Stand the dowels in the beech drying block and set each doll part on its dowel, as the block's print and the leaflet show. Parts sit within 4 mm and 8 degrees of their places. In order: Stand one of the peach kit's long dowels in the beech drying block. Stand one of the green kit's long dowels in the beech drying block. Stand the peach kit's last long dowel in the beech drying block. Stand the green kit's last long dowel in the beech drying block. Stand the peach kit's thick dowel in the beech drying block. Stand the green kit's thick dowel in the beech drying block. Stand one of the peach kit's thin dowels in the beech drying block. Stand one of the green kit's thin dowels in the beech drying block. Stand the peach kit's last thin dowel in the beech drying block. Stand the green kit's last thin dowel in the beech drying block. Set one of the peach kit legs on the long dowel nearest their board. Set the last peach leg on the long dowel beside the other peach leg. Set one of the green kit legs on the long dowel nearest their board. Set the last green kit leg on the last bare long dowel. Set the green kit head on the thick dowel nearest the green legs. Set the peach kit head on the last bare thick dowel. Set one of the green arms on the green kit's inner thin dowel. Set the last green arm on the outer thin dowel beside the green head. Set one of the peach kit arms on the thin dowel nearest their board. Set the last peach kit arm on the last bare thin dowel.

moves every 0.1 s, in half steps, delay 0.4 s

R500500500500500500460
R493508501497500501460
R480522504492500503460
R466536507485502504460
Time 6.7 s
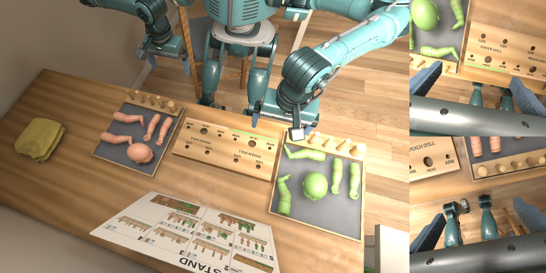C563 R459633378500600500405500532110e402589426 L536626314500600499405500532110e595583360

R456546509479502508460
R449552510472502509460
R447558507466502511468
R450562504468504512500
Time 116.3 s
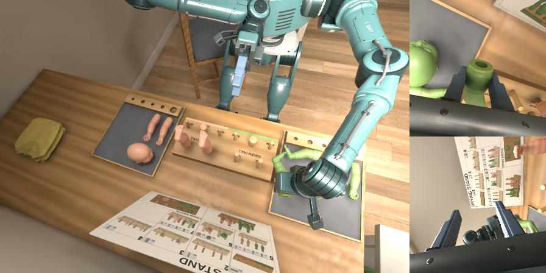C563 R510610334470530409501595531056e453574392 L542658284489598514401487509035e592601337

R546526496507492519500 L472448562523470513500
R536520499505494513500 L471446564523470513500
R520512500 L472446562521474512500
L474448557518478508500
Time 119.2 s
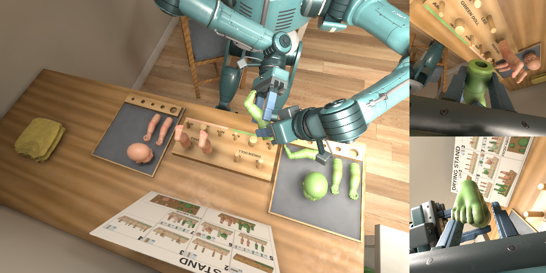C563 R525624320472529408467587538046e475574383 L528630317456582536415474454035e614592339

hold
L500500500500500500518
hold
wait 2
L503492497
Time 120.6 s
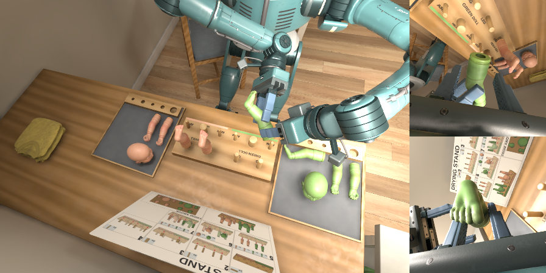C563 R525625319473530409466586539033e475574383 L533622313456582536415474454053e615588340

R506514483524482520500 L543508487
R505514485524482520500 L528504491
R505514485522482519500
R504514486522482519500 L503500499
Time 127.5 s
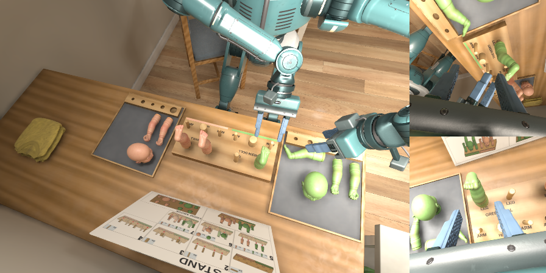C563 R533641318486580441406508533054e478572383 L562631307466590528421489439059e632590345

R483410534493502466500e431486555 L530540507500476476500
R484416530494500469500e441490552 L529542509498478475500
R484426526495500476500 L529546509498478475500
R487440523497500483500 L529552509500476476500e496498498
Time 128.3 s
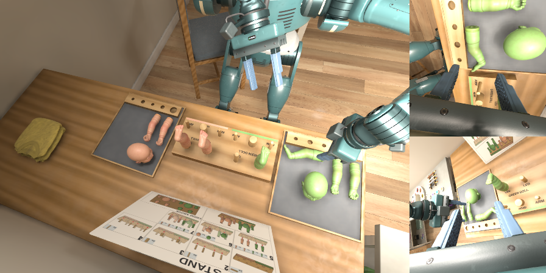C563 R527603333523571434421553530054e448563404 L575649309493598519448512415059e636591347

L506532507
L503518503
hold
hold
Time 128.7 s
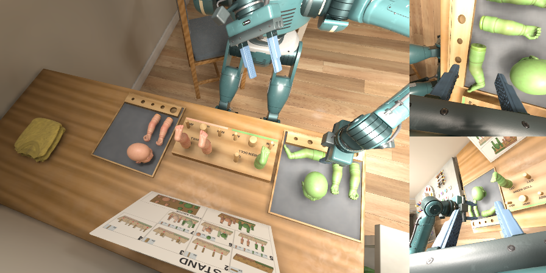C563 R526597336527570433424558530054e445563407 L580661311506598518465519408059e635592347

hold
L501514503
L503532508500498500500
L504548511
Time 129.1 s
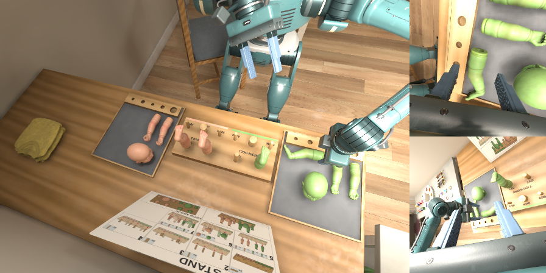C563 R526597336526570433424558530054e445563407 L581665312506598519467520408059e635594346

L504552511498498499500
L504550511e497512497
L502544510500500500500
L501532507
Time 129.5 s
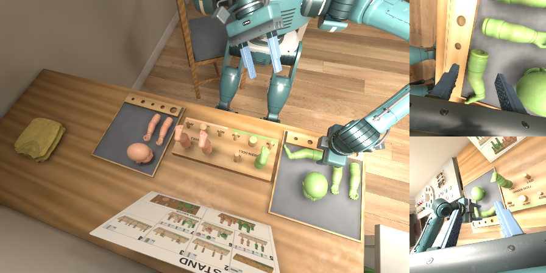C563 R526597336526570433424558530054e445563407 L581670313506598519467520408059e636595346

L503522503
L502510501
L500504500
hold
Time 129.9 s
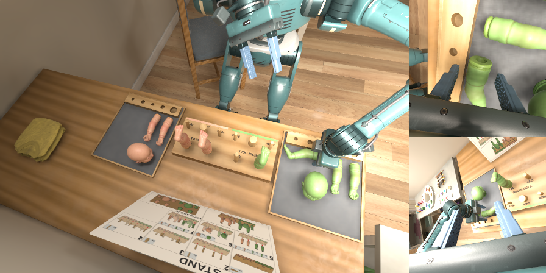C563 R526597336526570433424557530054e445563407 L582680315506598518468519407059e635598346

hold
L500498500500500500460
L500498500500500500460
L500500500500500500460
L500500500500500500460
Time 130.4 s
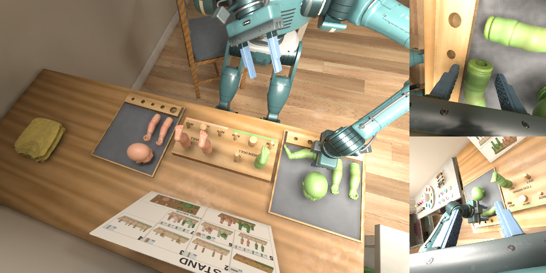C563 R526597336526570433424558530054e445563407 L582682315506598518468519407059e635600345

L500500500500500500461
hold
hold
hold
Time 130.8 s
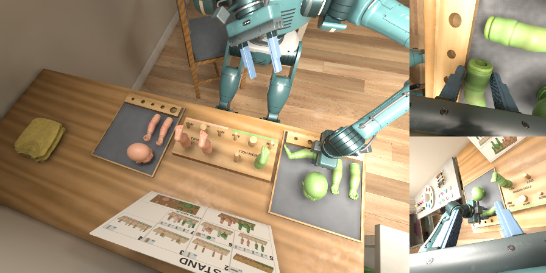C563 R526597336526570433424557530054e445563407 L582682315506598518468519407039e635600345

R500500500500500500503 L500482500
L499462502
L492442503502500505500
L482428505503500512500
R501500498 L468420508507498523500
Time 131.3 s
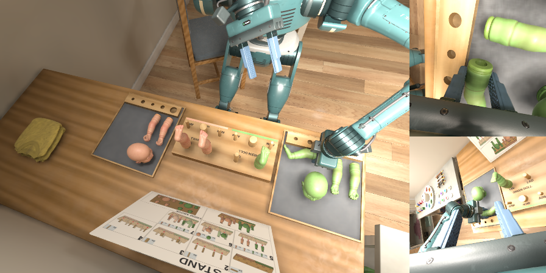C563 R526597336526570433424557530054e445563407 L582682316507598518468519407035e635600345

L455420513510498531500e518480515
L446422513511498534500
L443426514510498535500
L445432515510496535500
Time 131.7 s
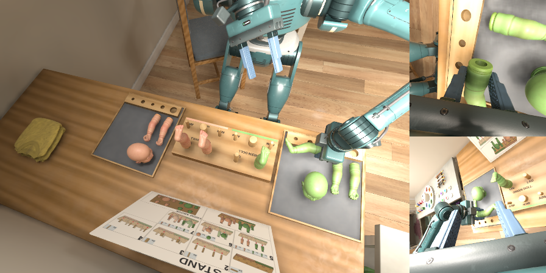C563 R526597336526570433424558530057e445563407 L580671316502598519467519407035e638596347

L443434514510496535500
L441436515510498535500
L441438515510498535500
L441436515510498535500
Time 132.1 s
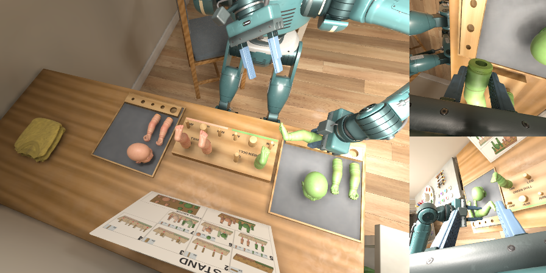C563 R526597336526570433424558530057e445563407 L568652319475593527464517408035e641593350

L438432516510498535500
L438432516511498534500e495496498
L436430515511498534500
L438430516508498530500
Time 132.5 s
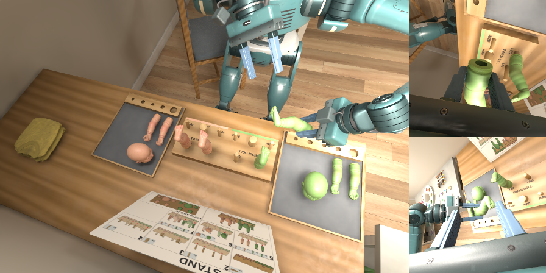C563 R526597336526570433424558530057e445563407 L557640322455583532462514409035e642594350

L445436515508498526500
L458448510506498520500e487514490
L471462507503498512500e491518491
L485480504e495510496
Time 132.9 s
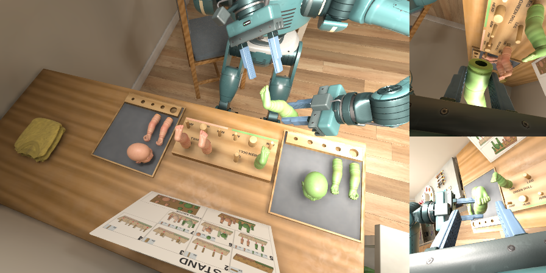C563 R526597336526570433424557530057e445563407 L543625326435566537459511409035e640594349

L495492502501500503500e500502500
Le502502501
hold
hold
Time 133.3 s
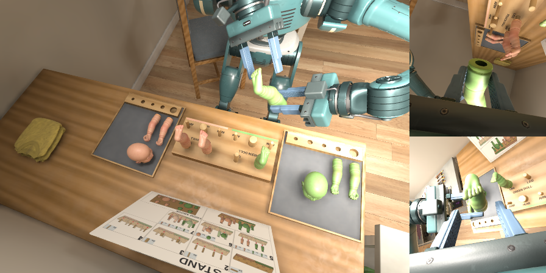C563 R526597336526570433424557530057e445563407 L534613328425554539459509409035e637596347

R501508492
R506516483500502500500
R510524474
R511530470
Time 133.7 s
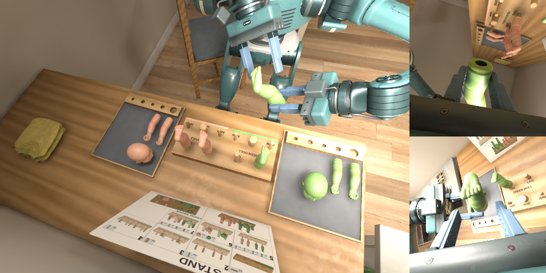C563 R526597336526570433424557530057e445563407 L533612329425553539459509409035e637597347

R510528474
R510524478
R507518484
R505512489
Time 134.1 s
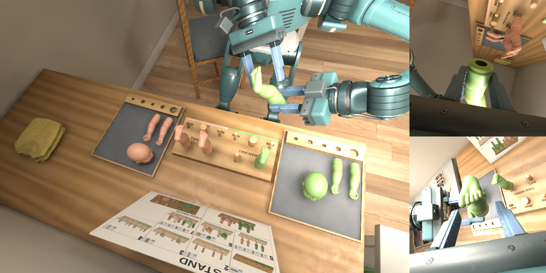C563 R527601331526570433424557531057e447564404 L533612329425553539459509409035e637597347

hold
hold
R500500500
hold
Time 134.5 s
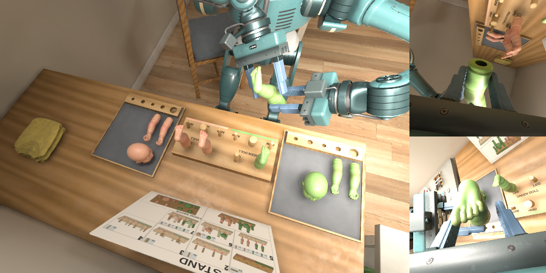C563 R529606327526570433424557531057e449566400 L533612329425553539459509409035e637597347

R500500500500500500460
R500500500500500500460
R500500500500500500460
R500500500500500500460
R500500500500500500463
hold
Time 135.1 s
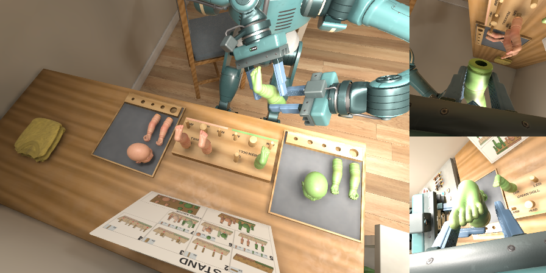C563 R529606327526570433424557531055e450567399 L533612329425553539459509409035e637597347

hold
hold
L500500500500500500517
hold
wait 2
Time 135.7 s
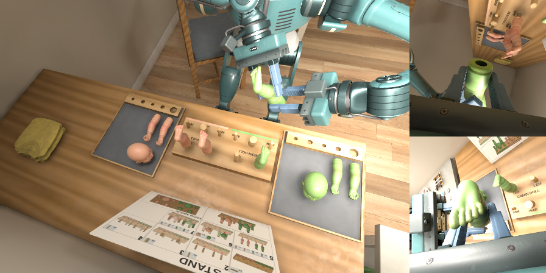C563 R529606327526570433424557531033e450567399 L533612329425553539459509409035e637597347

hold
hold
L509494495
L525482487
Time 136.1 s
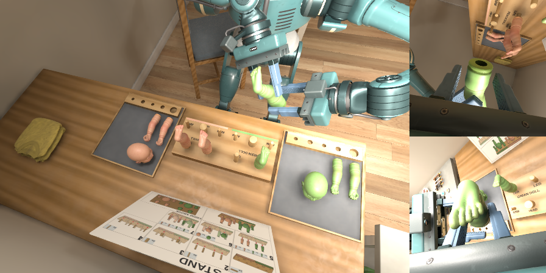C563 R529606327526570433424557531033e450567399 L533612329425553539459509409052e637597347

R497506497501500503500 L543470478498500499500
R489520491502500505500 L554464472496502498500
R481538483503500512500 L556472468493508497500
R473550477504498520500 L548492471485518493500
R467558472506498527500e519504482 L540508474478524490500
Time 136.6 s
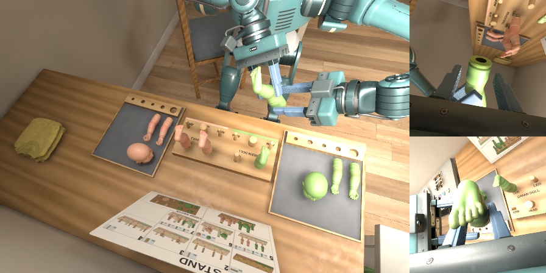C563 R529606326526570433424557530033e450567399 L537610327425553539459509409052e638596347

R462562467507498534500 L532516477474526488500
R460564467510498537500 L530522478474524488500
R461566469510498537500 L528524477476524489500
R462568472508500536500 L525526478476524489500
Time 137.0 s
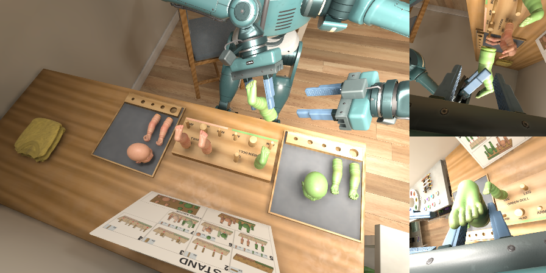C563 R525613323520573435419550531033e450569397 L547605321429558540453505412052e639595348

R464574473508500536500 L524526480474526488500
R472574479507498529500 L522528481476526489500
R482568485505498522500 L520528480476524489500
R490554493503500512500 L520530480476524489500
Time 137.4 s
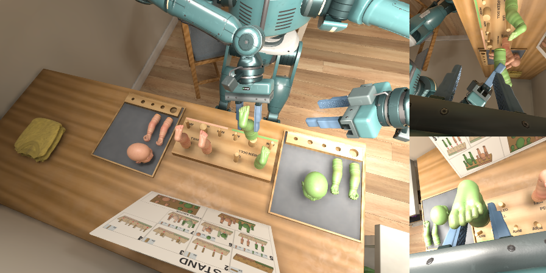C563 R516629315498581441408521533033e457570392 L555610315443572540436492423052e635593346

R495536498500500504500 L520530480474524488500e494490499
R498520499 L518532480474524488500
R500508500 L518530480476524489500
R502502501 L518534480476524489500
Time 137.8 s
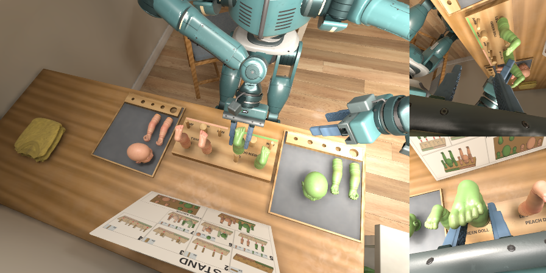C563 R511645311482581445405501532033e464575385 L559616311457583535422485439052e632592345

L516534479475524491500
L516534479475524491500
L516534479476524489500
L516536479474524488500
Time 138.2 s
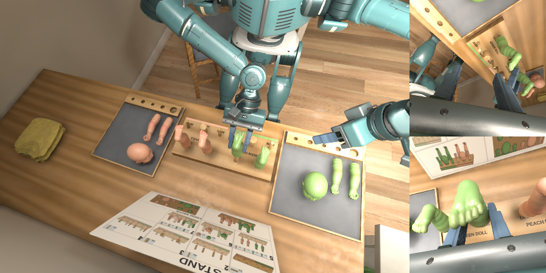C563 R510649311481581444405500532033e465578384 L563623307470592526411483457052e631591345

L514538478474526488500
L514538478476526489500
L513540477476524489500
L513542477476524489500
